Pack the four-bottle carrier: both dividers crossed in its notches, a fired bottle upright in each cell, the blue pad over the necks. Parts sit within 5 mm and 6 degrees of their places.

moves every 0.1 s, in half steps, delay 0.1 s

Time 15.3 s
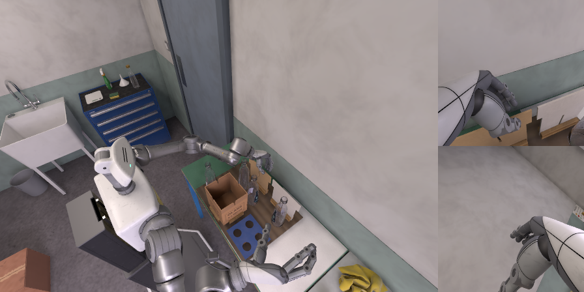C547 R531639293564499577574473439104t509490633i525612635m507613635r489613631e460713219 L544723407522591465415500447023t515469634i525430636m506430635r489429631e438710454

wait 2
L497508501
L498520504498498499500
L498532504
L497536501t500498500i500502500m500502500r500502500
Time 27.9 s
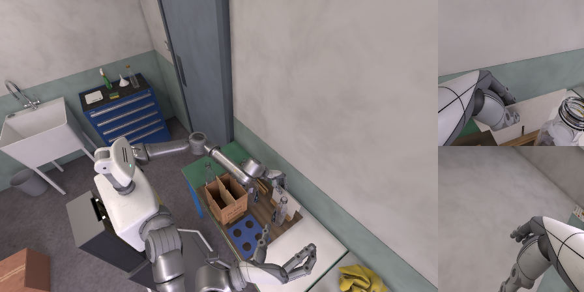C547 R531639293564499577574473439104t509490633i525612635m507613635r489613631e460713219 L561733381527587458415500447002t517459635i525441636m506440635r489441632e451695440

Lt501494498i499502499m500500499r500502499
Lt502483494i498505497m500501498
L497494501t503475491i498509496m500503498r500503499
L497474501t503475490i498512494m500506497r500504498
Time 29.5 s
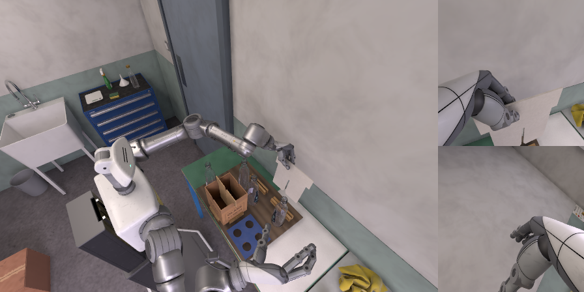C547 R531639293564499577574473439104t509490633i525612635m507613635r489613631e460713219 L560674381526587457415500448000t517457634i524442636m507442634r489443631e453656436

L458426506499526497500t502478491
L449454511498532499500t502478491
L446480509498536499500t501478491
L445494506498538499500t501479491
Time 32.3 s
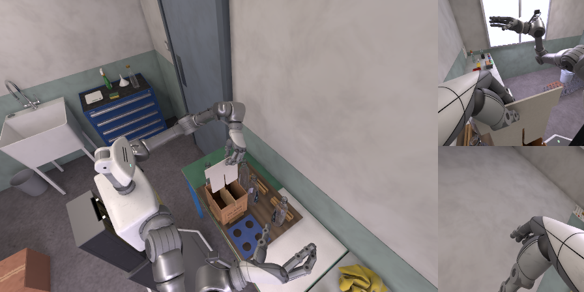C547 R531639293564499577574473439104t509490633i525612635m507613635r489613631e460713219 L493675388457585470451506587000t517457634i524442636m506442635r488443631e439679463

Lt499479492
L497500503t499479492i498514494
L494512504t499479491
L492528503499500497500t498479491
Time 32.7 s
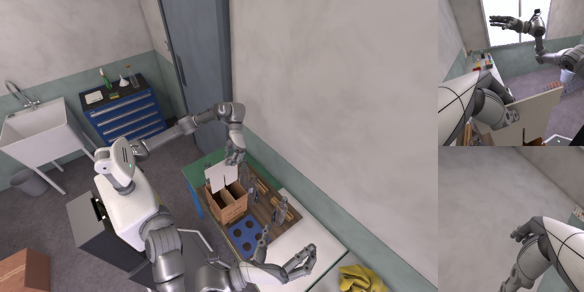C547 R531639293564499577574473439104t509490633i525612635m507613635r489613631e460713219 L493676388457585471451506587000t517457634i525442635m506442635r488443631e438680463

L493538501t498479491
L495542502t498479491
L497544501t498479491
L497548501t498479491
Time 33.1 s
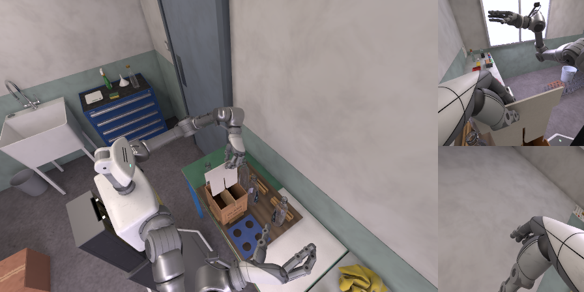C547 R531638293564499577574473439104t509490633i525612635m507613635r489613631e460713219 L492684389458586470451507587000t517457634i525442635m506442635r488443631e437686464

L496564500t498479491
L496580500t498479491
L496590500t498479492
L497592501t498479492
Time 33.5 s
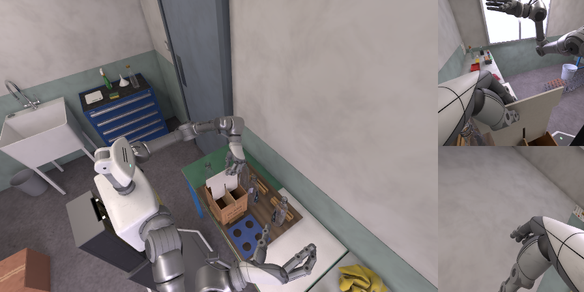C547 R531639293564499577574473439104t509490633i525612635m507613635r489613631e460713219 L492698389458586470451507587000t517457634i525442635m506442635r488443631e435695465

L498588499t498479492
L496580498t498479491
L496566500t498479491
L497554501t498479491
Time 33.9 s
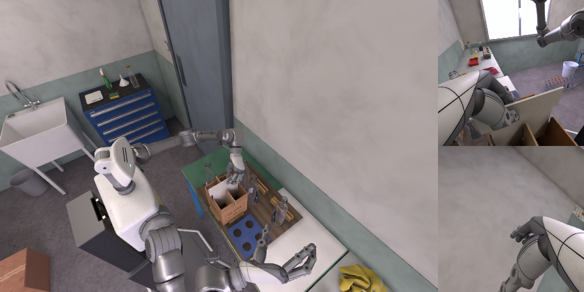C547 R531639293564499577574473439104t509490633i525612635m507613635r489613631e460713219 L492720388458586470451507587000t517457634i525442635m506442635r488443631e430710464

L497548501t498479491
L497542501t497479492
L496532500t497479492
L496520500t497479492
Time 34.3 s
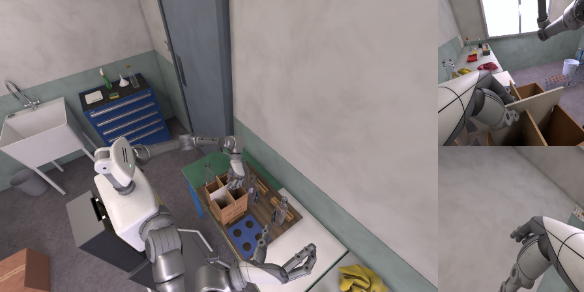C547 R531639293564499577574473439104t509490633i525612635m507613635r489613631e460713219 L493730389458586470451507587000t517457634i525442635m506442635r488443631e428715463

L497510501t497479491
L497502501t497479491
Lt497479491
Lt497480491
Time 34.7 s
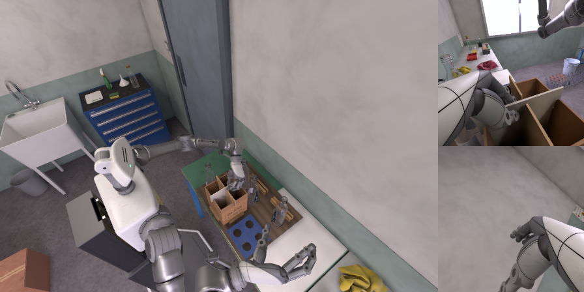C547 R531639293564499577574473439104t509490633i525612635m507613635r489613631e460713219 L493732389458586470451507587000t517457634i525442635m506442635r488443631e428716463

Lt498484494i498510496m500504498
Lt499495499i499504499m500501500r500501500
L497500501t500500501i500499500m500499500r500499500
Lt500501500
L496496500i500499499m500499499r500498500
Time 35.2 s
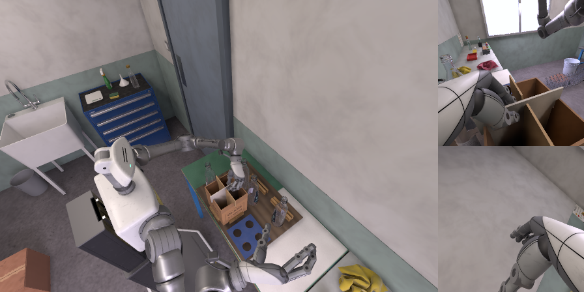C547 R531639293564499577574473439104t509490633i525612635m507613635r489613631e460713219 L493733389458586470451507587002t517459635i525440636m506441635r488442631e428716463

L496494498t500500499i500499500m500499500
L498488499t500502499i500497500m500497500r500497500
L497466501t499507499i500493500m500493500r500492500
L496440500t498510500i500491500m500490500r500491500
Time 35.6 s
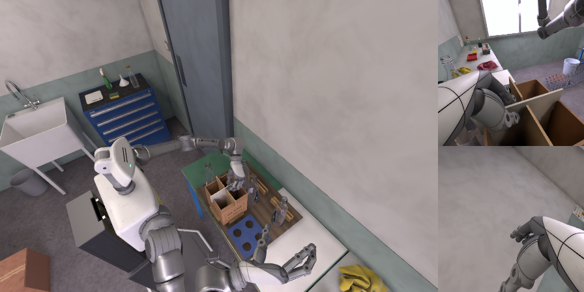C547 R531639293564499577574473439104t509490633i525612635m507613635r489613631e460713219 L493729389458586470451507587008t517461634i525437635m506438635r488438631e428714463

L497416501t498511501i500489500m500489501r500490500
L499402502501500498500t498511501i500489500m500488501r500489500
L504406511505502489500t498511500i500489500m500489500r500489500e518434510
L507422518511504481500t498510500i500490500m500489500r500488500
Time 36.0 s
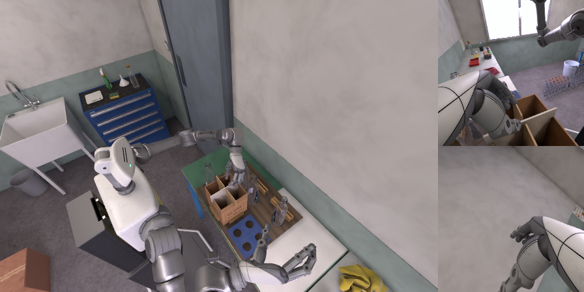C547 R531639293564499577574473439104t509490633i525612635m507613635r489613631e460714219 L493712389460587471452507587032t515473635i525425635m506425635r488426631e431706464

L512450527514504473500m500493500r500491500
L515478531514504469500
L515492531514504467500
L515496531516504468500
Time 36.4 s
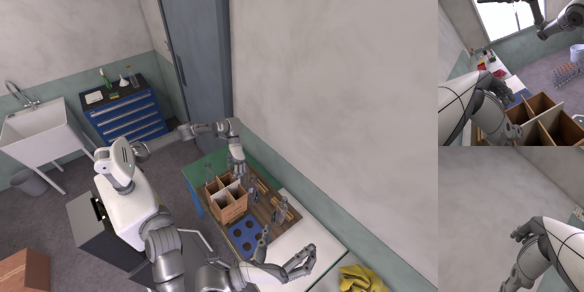C547 R531639293564499577574473439104t509490633i525612635m507613635r489613631e460713219 L498704396481597483456507590049t513482635i525417635m506416635r488416631e431696468

L516498533516506468500
L515500531516506468500
L515502531516504468500
L514500532517504466500
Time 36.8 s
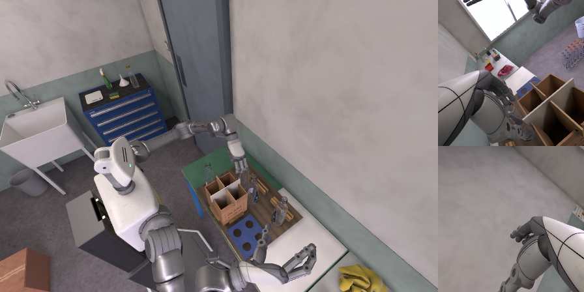C547 R531639293564499577574473439104t509490633i525612635m507613635r489613631e460714219 L502704403502600494461506592049t513482635i525417635m506416635r488416631e429695471

L514500532515504465500
L514502532516504468500
L517502531516506468500
L517502531516506468500
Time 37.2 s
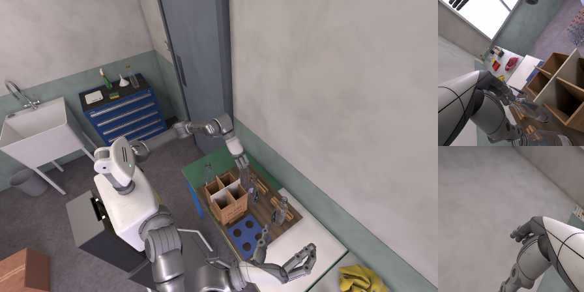C547 R531638293564499577574473439104t509490633i525612635m507613635r489613631e460714219 L508704411530595507466504594049t513482635i525417635m506416635r488416631e423697475

L515502531516504468500
L513502530514504467500
L512502527513504471500
L510504522511504479500
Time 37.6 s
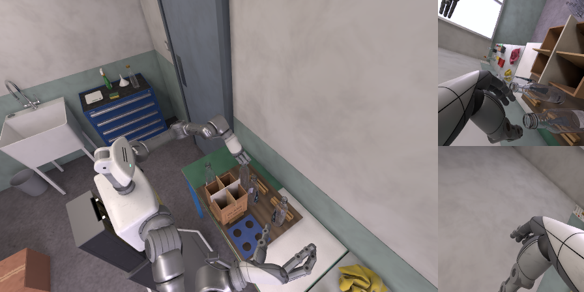C547 R531639293564499577574473439104t509490633i525612635m507613635r489613631e460714219 L513705418549586515469501595049t513482635i525417635m506416635r488416631e419701477

L505502513506502487500
hold
hold
hold
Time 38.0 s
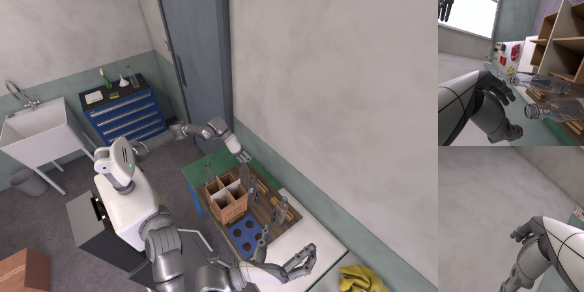C547 R531639293564499577574473439104t509490633i525612635m507613635r489613631e460714219 L514705420556581517471500596049t513482635i525417635m506416635r488416631e417704478

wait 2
L496518500
L496538500t500498500i500502500m500502500r500502500
L497546501i500503500m500503500r500503500
L497544501t501495500i500502500m500501500r500501500
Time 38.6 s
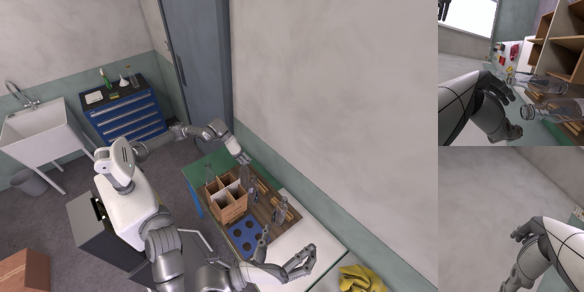C547 R531639293564499577574473439104t509490633i525612635m507613635r489613631e460714219 L514710420556581517471500596047t513481635i525418635m506417635r488417631e415708477

L496534500t501494500i500504500m500504500r500504500
L496520498t501494500i500505500m500505500r500505500
L496510498t501495500i500505500
L497506501t501495500i500505500m500505500r500505500
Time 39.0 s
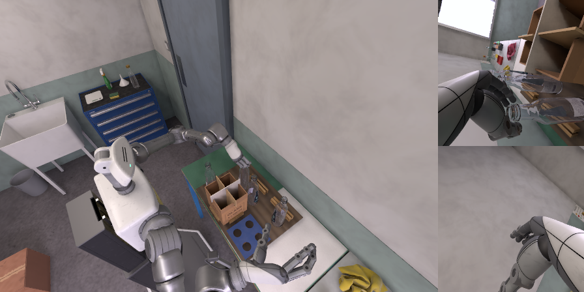C547 R531639293564499577574473439104t509490633i525612635m507613635r489613631e460714219 L514717420556581517471500596036t514475635i525423635m506422635r488421631e413712477

Lt501495500i500505500m500505500r500505500
L497500501t500499500i500505500m500505500r500505500
Li500503500m500505500r500505500
L496500498i499500500m500505500r500505500
